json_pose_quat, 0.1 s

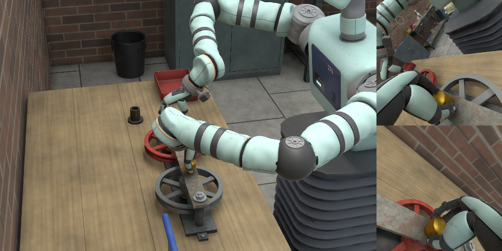R 517 -109 112, 0 1 -100, 94 -35 0, 22, tips 11 21 104, 25 55 105, 3 56 105. L 517 112 112, 0 0 -100, 50 87 0, 21, tips 22 -23 104, 13 -59 105, 2 -56 105. Base. Camera 767 1247 970, -18 -83 -53, -98 21 0
{"right": {"position": [0.517, -0.109, 0.112], "rotation": [0.004, -0.821, -0.571, -0.005], "gripper": 0.022, "thumb": [0.011, 0.021, 0.104], "index": [0.025, 0.055, 0.105], "middle": [0.003, 0.056, 0.105]}, "left": {"position": [0.517, 0.112, 0.112], "rotation": [0.000, -0.257, -0.966, 0.001], "gripper": 0.021, "thumb": [0.022, -0.023, 0.104], "index": [0.013, -0.059, 0.105], "middle": [0.002, -0.056, 0.105]}, "base": [0.000, 0.000, 0.000]}

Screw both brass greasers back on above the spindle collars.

{"right": {"position": [0.516, -0.108, 0.112], "rotation": [-0.003, -0.834, -0.552, 0.001], "gripper": 0.008, "thumb": [0.019, 0.057, 0.087], "index": [0.017, 0.032, 0.095], "middle": [0.004, 0.044, 0.100]}, "left": {"position": [0.516, 0.112, 0.112], "rotation": [0.001, -0.277, -0.961, 0.000], "gripper": 0.006, "thumb": [0.013, -0.056, 0.088], "index": [0.017, -0.030, 0.093], "middle": [0.004, -0.043, 0.099]}}
